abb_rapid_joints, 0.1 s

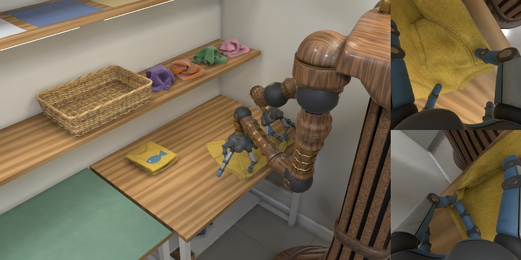R joints -34 58 107 71 -93 -95 -44, 498 -322 32, -67 -1 -74, 74 1 -67, 1, tips 0 -12 177, 132 0 168, 0 9 175, -131 0 169. L joints -70 12 49 96 -10 -102 20, 552 -3 23, 4 0 -100, -100 -1 -4, 125, tips 0 72 179, 146 0 158, 0 -72 179, -146 0 157. Torso joints 461. Base. Camera -354 1167 1196, 60 -58 -55, -71 -70 -3
T_ROB_R: MoveAbsJ [-33.9,57.8,107.2,71.4,-93.0,-95.3,-44.1], vmax, fine, tool0;
T_ROB_R: g_MoveTo 1.1;
T_ROB_R: Set_thumb [0.0,-11.8,177.0];
T_ROB_R: Set_index [132.0,0.0,168.4];
T_ROB_R: Set_middle [0.0,8.9,175.4];
T_ROB_R: Set_ring [-130.8,0.0,169.2];
T_ROB_L: MoveAbsJ [-69.7,12.0,48.6,96.3,-10.4,-101.6,20.0], vmax, fine, tool0;
T_ROB_L: g_MoveTo 125.0;
T_ROB_L: Set_thumb [0.0,72.4,178.9];
T_ROB_L: Set_index [146.0,0.0,157.5];
T_ROB_L: Set_middle [0.0,-72.1,178.9];
T_ROB_L: Set_ring [-146.0,0.0,157.3];
Set_torso [460.6];
Set_base [0.0,0.0,0.0];

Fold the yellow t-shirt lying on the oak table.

T_ROB_R: MoveAbsJ [-33.9,58.0,107.0,71.3,-93.1,-95.6,-44.0], vmax, fine, tool0;
T_ROB_R: g_MoveTo 28.9;
T_ROB_R: Set_thumb [0.0,-24.8,179.0];
T_ROB_R: Set_index [146.0,0.0,157.4];
T_ROB_R: Set_middle [0.0,25.9,179.4];
T_ROB_R: Set_ring [-145.8,0.0,158.2];
T_ROB_L: MoveAbsJ [-70.1,11.5,48.6,96.5,-10.2,-101.0,20.4], vmax, fine, tool0;
T_ROB_L: g_MoveTo 127.3;
T_ROB_L: Set_thumb [0.0,74.2,178.7];
T_ROB_L: Set_index [146.2,0.0,157.9];
T_ROB_L: Set_middle [0.0,-71.9,179.0];
T_ROB_L: Set_ring [-146.1,0.0,157.3];
